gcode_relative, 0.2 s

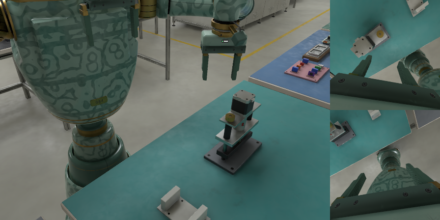R 284 23 391, 0 0 -100, 0 -100 0, 110. L 428 267 277, 0 1 -100, -56 -83 -1, 70. Base. Camera 913 -229 608, -70 45 -55, 54 84 0

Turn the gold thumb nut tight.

T2 G91 G1 X-15.5 Y1.8 Z8.0 A-0.1 B0.0 C6.1 S70.2
